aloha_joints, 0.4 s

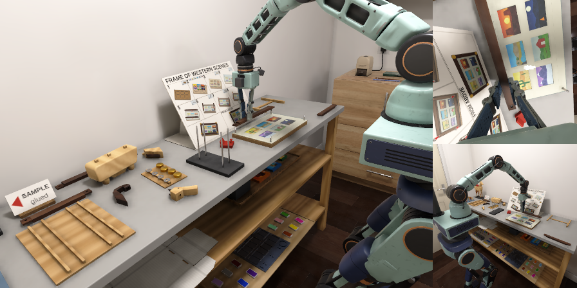R joints 8 56 -6 71 7 54 74, 636 -120 75, 0 1 -100, -100 -1 0, 21. Torso joints 383. Base. Camera -67 819 477, 63 -66 -41, -74 -66 -6
[0.134, 0.969, -0.110, 1.237, 0.119, 0.942, 1.292, 0.15, 0.383, 0.000, 0.000, 0.000]

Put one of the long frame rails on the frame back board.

[0.127, 0.967, -0.111, 1.251, 0.119, 0.930, 1.298, 0.00, 0.383, 0.000, 0.000, 0.000]
